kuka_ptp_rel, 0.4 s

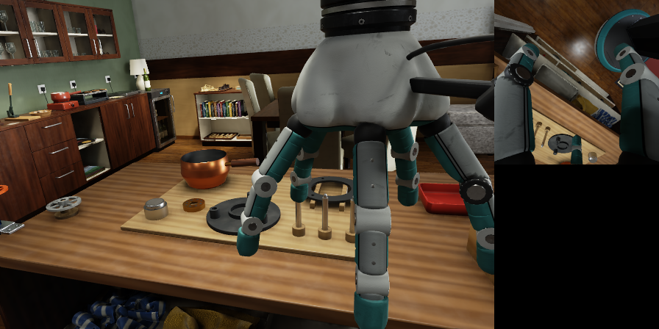R joints 35 22 116 0 42 -125, 440 -271 249, 0 0 -100, 0 100 0, 158, tips 0 -90 147, 85 -28 147, 53 73 147, -53 73 147, -85 -28 147. Torso joints 856. Base. Camera 192 -325 393, 80 50 -32, 51 -86 -7

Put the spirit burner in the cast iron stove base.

PTP_REL {A1 0.04, A2 -0.09, A3 0.09, A4 0.02, A5 -0.03, A6 -0.06}
SET_base({forward 56.4, left -1.3, turn_left 0.00})
